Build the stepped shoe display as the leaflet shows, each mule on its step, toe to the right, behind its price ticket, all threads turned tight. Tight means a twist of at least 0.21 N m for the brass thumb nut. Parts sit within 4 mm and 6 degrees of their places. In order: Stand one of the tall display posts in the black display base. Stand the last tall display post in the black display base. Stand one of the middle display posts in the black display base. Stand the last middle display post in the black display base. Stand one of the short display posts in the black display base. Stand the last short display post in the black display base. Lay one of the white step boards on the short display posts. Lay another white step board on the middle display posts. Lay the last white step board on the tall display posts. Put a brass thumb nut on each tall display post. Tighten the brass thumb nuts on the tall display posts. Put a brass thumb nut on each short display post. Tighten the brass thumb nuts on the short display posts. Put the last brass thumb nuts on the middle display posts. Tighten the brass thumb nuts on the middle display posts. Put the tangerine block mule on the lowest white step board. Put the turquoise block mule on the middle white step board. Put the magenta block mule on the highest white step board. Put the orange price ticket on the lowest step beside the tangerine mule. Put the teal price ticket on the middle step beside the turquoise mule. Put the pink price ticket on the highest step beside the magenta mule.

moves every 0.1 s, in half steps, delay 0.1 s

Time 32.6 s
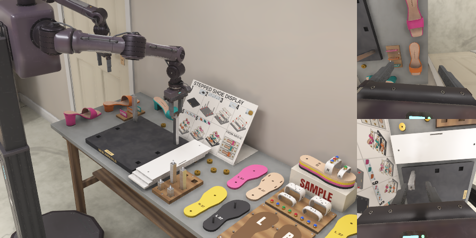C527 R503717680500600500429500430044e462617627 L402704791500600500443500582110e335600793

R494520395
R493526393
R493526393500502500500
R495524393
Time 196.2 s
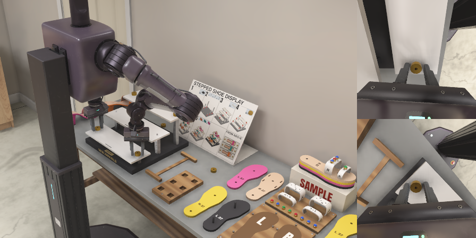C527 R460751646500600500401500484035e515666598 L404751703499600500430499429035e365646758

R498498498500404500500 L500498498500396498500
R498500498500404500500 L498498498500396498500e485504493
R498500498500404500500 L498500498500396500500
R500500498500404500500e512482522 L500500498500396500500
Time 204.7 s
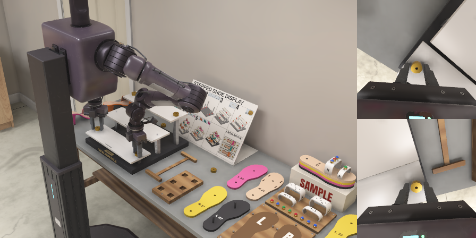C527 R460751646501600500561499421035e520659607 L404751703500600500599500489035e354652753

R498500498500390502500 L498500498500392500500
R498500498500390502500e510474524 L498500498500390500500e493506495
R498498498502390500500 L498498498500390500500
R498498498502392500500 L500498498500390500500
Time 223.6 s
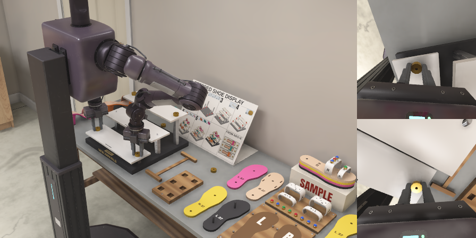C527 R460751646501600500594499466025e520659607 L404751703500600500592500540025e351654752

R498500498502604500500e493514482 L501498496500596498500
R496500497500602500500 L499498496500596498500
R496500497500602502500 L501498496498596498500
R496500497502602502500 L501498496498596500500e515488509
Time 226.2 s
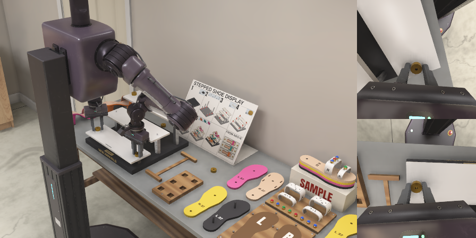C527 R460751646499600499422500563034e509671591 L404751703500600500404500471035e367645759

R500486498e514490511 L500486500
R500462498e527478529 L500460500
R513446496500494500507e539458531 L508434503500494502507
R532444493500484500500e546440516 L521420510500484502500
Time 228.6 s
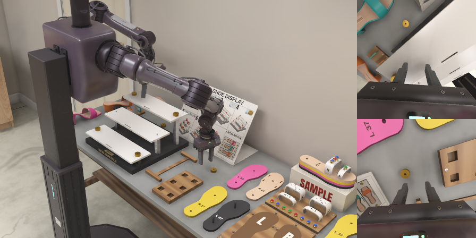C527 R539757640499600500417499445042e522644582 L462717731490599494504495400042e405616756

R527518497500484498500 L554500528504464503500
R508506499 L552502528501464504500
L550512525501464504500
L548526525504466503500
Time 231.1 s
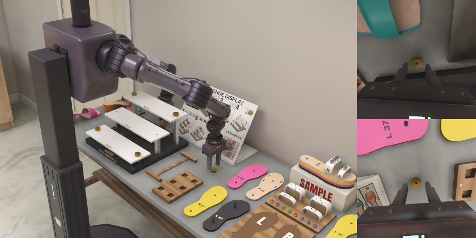C527 R547762640500600500424500435042e522646585 L485761743488599492551500414042e433650729

R498510500498506500500 L494510497500494500500
R498520498498512500500 L494522499500490500500
R498522500500512500500 L496524499500488498500e511536451
R500518500500510498500 L496518497502490498500e508532455
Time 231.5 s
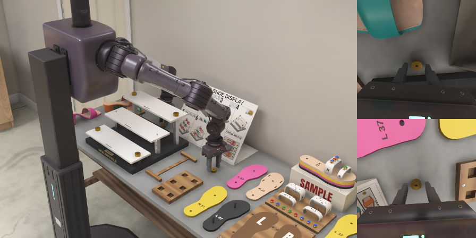C527 R547765639500600499421499439042e522648587 L485765743488599492556500417042e434653726

R498510500500506498500 L494508497502494500500e506520468
L492500497500498500500e502508486
hold
R498496502500500500460 L492498499500500500460
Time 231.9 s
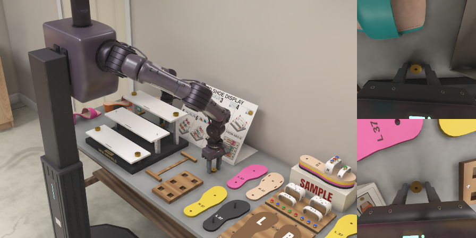C527 R547767639500600499418500442042e522649588 L485767743489599492559500419042e435657720

R498498500500500500460 L492498499500500500460
R498498500500500500460 L492496497500500498460
L492494499
R496498499500500500467
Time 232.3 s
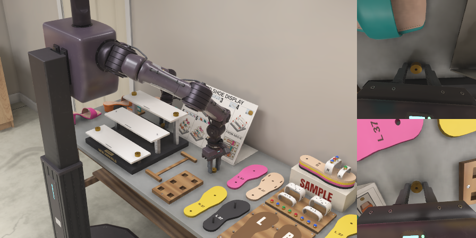C527 R547767639500600499418500442028e522649588 L485767743489599492559500419037e435657720

L492496499500500500470
R496492499 L490492498
R496470501500498500500 L491470496
R489446504500494500500 L492440499
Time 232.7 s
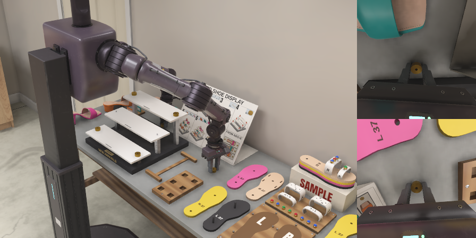C527 R547766639500600499419499442027e522649588 L485767742489599492559500419027e435656721

R465440512500484500500 L494408501
R444446518500472500500 L492392499
R435454521500464500500 L493386495
R433460523500462500500 L495388495
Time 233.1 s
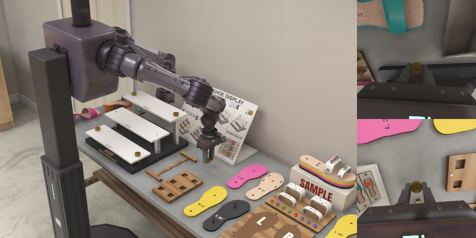C527 R539754642500600500429500430027e522644583 L485746743490599492559500419027e428643738

R433462525500464500500e507488507 L496390497e495422519
R433460525500464500500 L492394497e497410516
R433460525500462500500 L475410492e480424519
R431460522500462500500 L452432485e463440528
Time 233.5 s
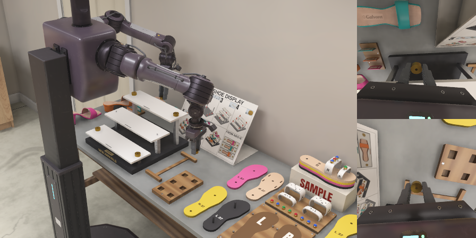C527 R524746648501600500451500413027e523641582 L484723742489599492559500419027e424625746

R429460524500462500500 L429462479500502502500e449462534
R430460526500464500500 L415488477e441484536
R430460526500464500500 L412498472498502500500e437492534
R433460525500462500500 L413500472498502500500e438496530
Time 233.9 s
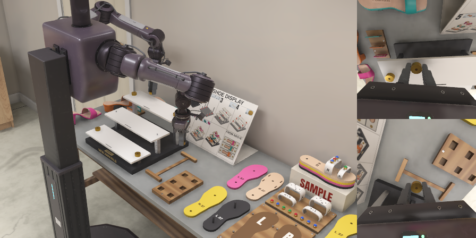C527 R509737653501600500478500402027e524640585 L469716737489599493558500419027e412616753

R433460525498462500500 L413500472
R433460525500464500500e514484559 L413498472500502500500
R431460524500464500500e516470568 L412498472
R433464525500464502500e513464575 L410502472500502502500
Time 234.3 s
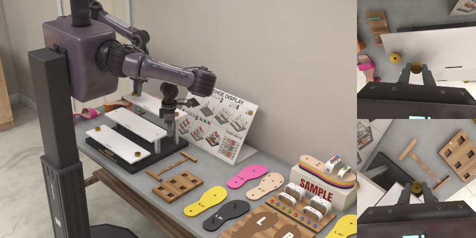C527 R495729658501600500507500400027e526639595 L450716731489599492557500418027e397615760

R433480523500464502500e508466581 L410510472500504502500
R440500520500466500500e502472582 L412520472
R459522513500478500500e495496560 L415538473
R481538507500484500500 L423552474e457540504
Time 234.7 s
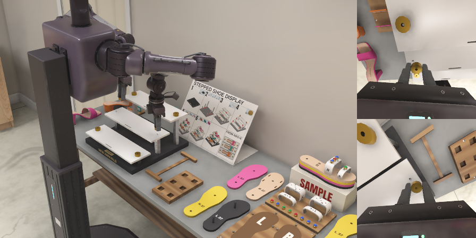C527 R481726663501600500533500406027e528631612 L431719725489599493555500417027e383617762

R494528501500462500500 L449554481500502500500
R498508498500436500500 L475546490
R500498498502424500500 L491526494
R500498498502422502500 L496508497
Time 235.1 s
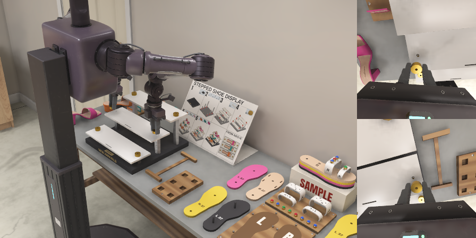C527 R480731664501600500563499423027e528633616 L421731722488599492555500416027e377624763

R498500498500422500500e501484508
R498500498500428500500
R498498498500456500500
R498498498500484500500
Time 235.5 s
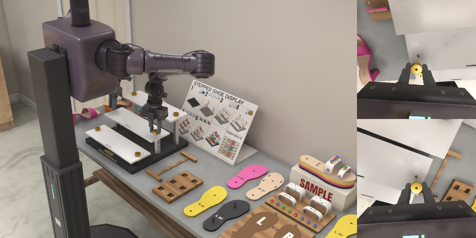C527 R480731663500600500594500467027e528630617 L421731722488599493555500416027e377625763

hold
hold
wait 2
L500500498
R500500498 L505500497
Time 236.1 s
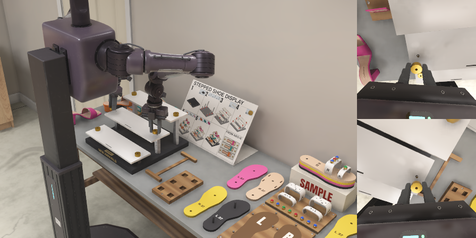C527 R480731663500600500595500470027e528630617 L421731722488599493555500416027e377625763

R501500496
hold
R498498498
hold
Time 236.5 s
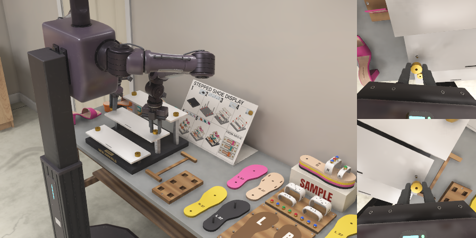C527 R480731663500600500595500470027e528630617 L422731722488599493555500416027e377625763

R500500502 L502500500
R504506513 L513508508
R508512522 L522514512
R507514518 L519512509
R505512509 L509510506
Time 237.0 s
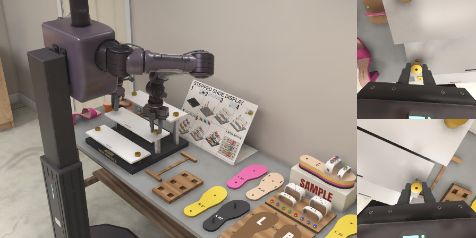C527 R481733666500600500595500470027e527631619 L424733724488599493555500416027e380626763

R500510500 L502510500
R498508498 L496508497
L496506497
hold
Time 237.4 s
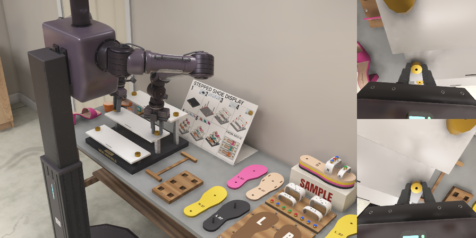C527 R482735667500600500595500470027e527632620 L426735724488599493555500416027e381627763

hold
hold
L498502498500516500500
L498500498500532500500
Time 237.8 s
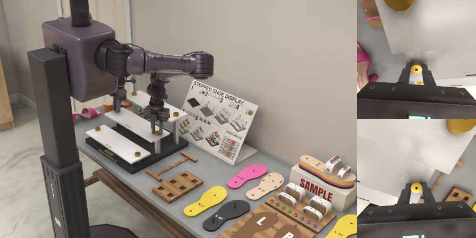C527 R482735667500600500595500470027e527632620 L426735724488599492555500416027e381627763

L498500498500538500500
L498500498500538500500
L498500498500538500500
L498500498500538500500
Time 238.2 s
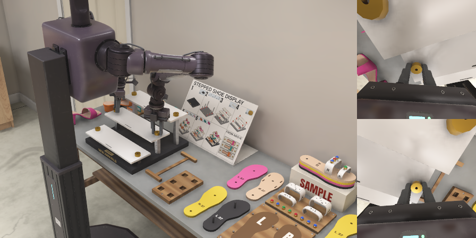C527 R482735667500600500595500470027e527632620 L426735724487599496531500405027e384626762

L498498498500538500500
L498500498500536500510e516492499
L498500498500522500508
hold
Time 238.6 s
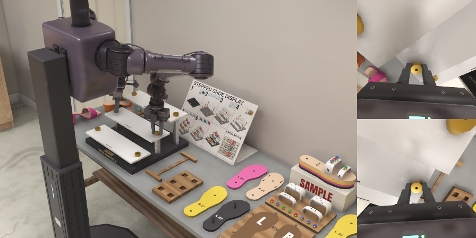C527 R482735667500600500595500470027e527632620 L426735724486599500504500400027e388625762

hold
hold
hold
L498498498499500496500
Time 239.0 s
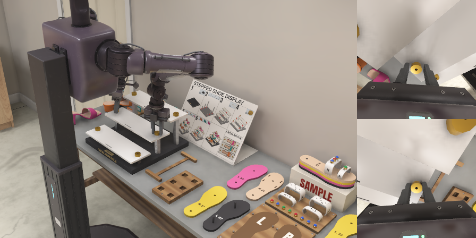C527 R482735667500600500595500470027e527632620 L426735724486599500501500400035e388625762

L498500498499500484500e452508506
L498500500501492474500e420518506
L496500499502456480500
L496498499501418492500
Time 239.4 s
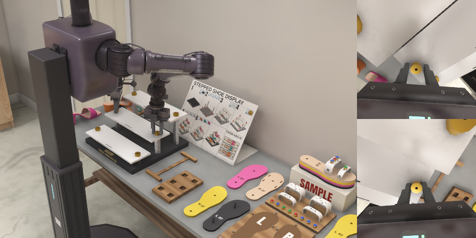C527 R482735667500600500595500470027e527632620 L426736724496600499503500400035e378627763

L500498500500400498500
L502500498500396500500
L500500498500394500500e496510499
L498498498500396500500
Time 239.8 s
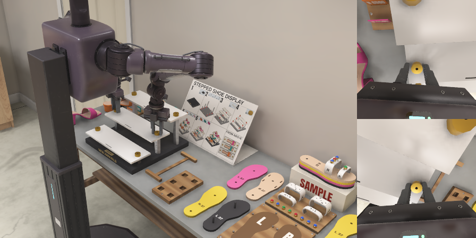C527 R482735667500600500595500470027e527632620 L425736724501600500567499425035e372630762

L498498498500396500500
L498500498500396502500
L498500498500396502500
L500498498500402500500e498506500
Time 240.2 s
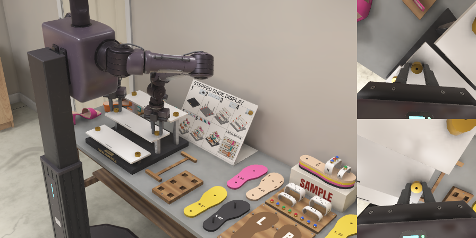C527 R482735667500600500595500470027e527632620 L425736724500600500600500495035e371633762

L500498500500440500500
L500498498500480500500
L498500498
L498500498500500500480
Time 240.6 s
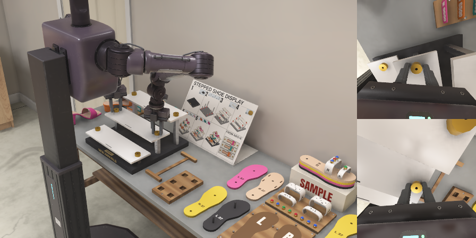C527 R482735667500600500595500470027e527632620 L425735724500600500591500541035e370634762

hold
hold
hold
hold
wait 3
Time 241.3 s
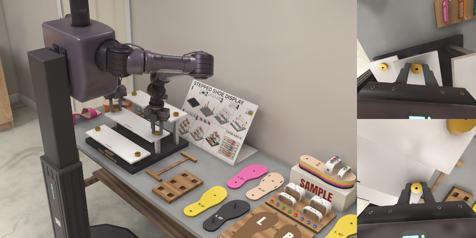C527 R482735667500600500595500470027e527632620 L425736724500600500591500541027e370634762

hold
hold
R498500498500544500500 L500498498502548500500
R498500498500588500500 L500498498502594500500
R498500498500604500500e499516496 L498498498500608500500e508486501
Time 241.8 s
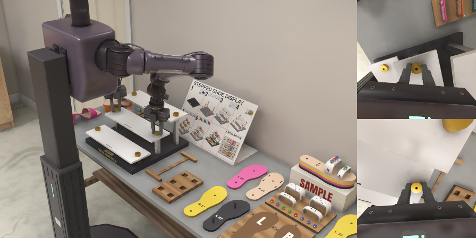C527 R482735667500600500590500457027e527633619 L425736724500600500596500528025e371634762

R498500498500604500500 L498498498500608498500
R498500498500604500500 L498498498500610498500
R498500500500606500500 L498498498500610500500e511484504
R498500500500606500500 L498498498500610500500
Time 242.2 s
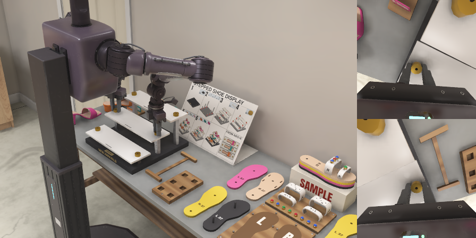C527 R482735667501600500533499406027e527637617 L425736724500600500586500448025e372632762

R498500500502604500500e497514491 L498498498500610500500
R498500500502604500500 L498498498500612500500
R498498500502604500500e499508492 L498498498500612500500
R498498500502604500500e502494500 L498498498500610500500
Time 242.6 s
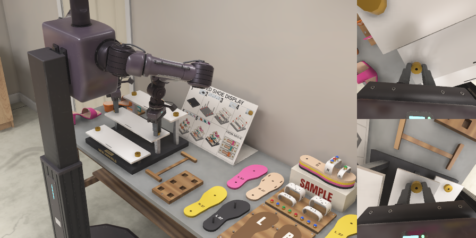C527 R482735667500600499456499410027e526641615 L425736724500600500518500402025e374628763

R498498500502604500500 L498498498500610500500e504496501
R498498500500604500500 L498498498500610500500
R498498500500606500500e499498504 L498498498500610500500
R498498498502606500500e502492502 L498498498500610500500e496504497
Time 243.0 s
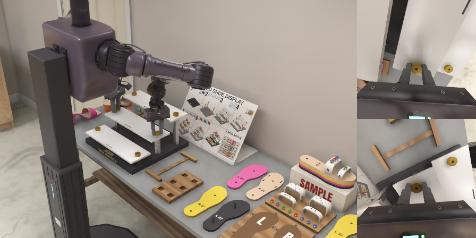C527 R482735667500600499405500468027e526642615 L425736724500600500439500421025e376627763

R498498498502604500500 L498498500500610502500
R498498500500604500500 L498498500500610500500
R498498500500598500500e497514495 L498498498500602500500
R498498500502562500500 L498498498500564500500
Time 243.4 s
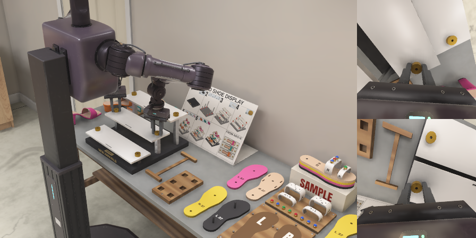C527 R482735667500600500411500546027e526643614 L425736724500600500400500492025e376626763

hold
hold
hold
R498498500500500500510 L498498500500500500510
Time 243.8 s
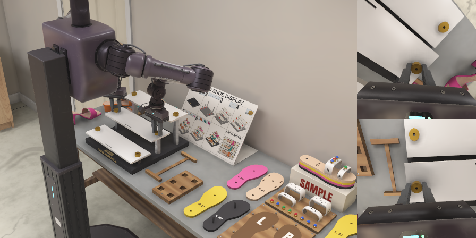C527 R482735667500600500427500568027e526643614 L425736724500600500402500520025e377625763

R498498500500500500508
hold
R498498498
hold
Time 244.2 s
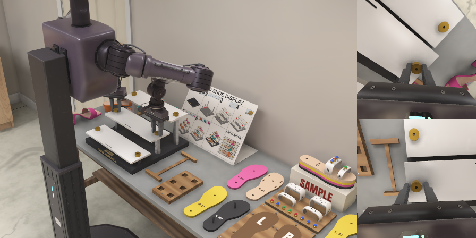C527 R482735668500600500427500568035e526643614 L425736724500600500402500520028e377625763

hold
R498500498502476500500 L498500498500478500500
R498500498500430500500 L498500498500436500500
R498498498500400500500e504480511 L498498498500408500500
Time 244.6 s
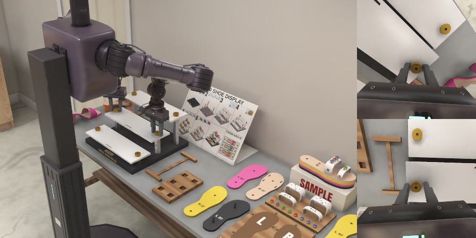C527 R482735667500600500418500557035e526643613 L425736724500600500400500507035e376625763

R498498500500392500500 L498498498500398500500
R498498498500390500500 L500500498500398500500
R498500498500390500500e502482513 L498500498500398500500e496510501
R500498498500390500500 L498498498500398500500
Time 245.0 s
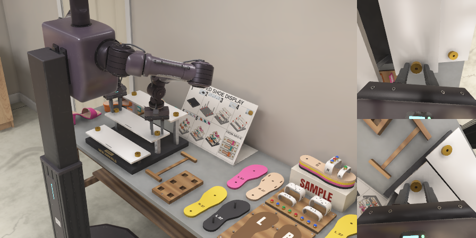C527 R481735667500600500402500478035e526640615 L425736724500600500423500436035e374629763

R500498498500390500500 L500498498500398500500
R498500498500390500500e501480514 L500500498500398500500
R498500498500390500500 L500500498500398500500
R500498498500390500500 L498498500500398500500
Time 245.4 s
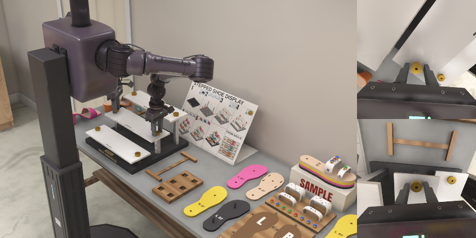C527 R481735667500600500451500413035e527635618 L426736724500600500490500400035e372632762

R498498498500390500500 L498498500500398500500e494508499
R498498498500390500500 L498498498500398500500
R500498498500390500500e499474518 L500498498500398500500
R498500498500390500500 L498500498500398500500
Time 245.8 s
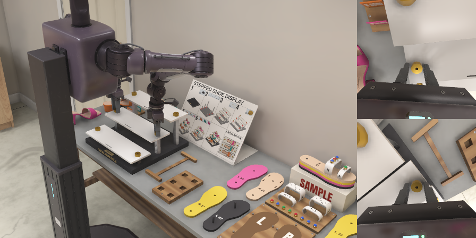C527 R482735667500600499532499405035e527631621 L425736724500600500563500422035e370634762

R498500498500390500500 L498500498500398500500
R498498498500390500500 L498500498500398500500e500506498
R500498498502390500500 L500498498500398500500
R500498498502390500500 L500498498500398500500
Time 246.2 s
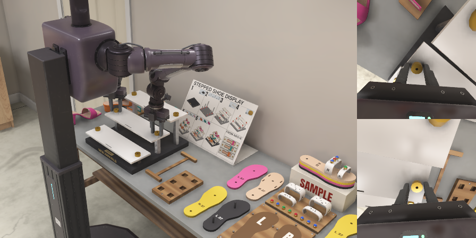C527 R482735667501600500592499460035e527626624 L425736724500600500599500489035e369636761

R498500498500390500500e501492506 L498498498500398500500
R498500500500390500500 L498498498500398500500
R498500498500390500500e500502498 L498500498500398500500
R498498498500390500500 L498500500500398500500e502506498
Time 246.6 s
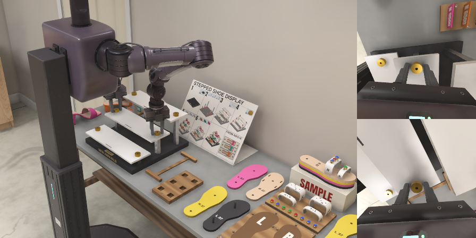C527 R481735667500600500591500542035e526623626 L425736724501600500579500562035e367639761

R498498498500390500500e502498502 L500498498500398500500
R500498498500390500500e499502496 L500498498500398500500
R501500496500390500500 L498500498500398500500
R500498498500390500500 L498498498500398500500
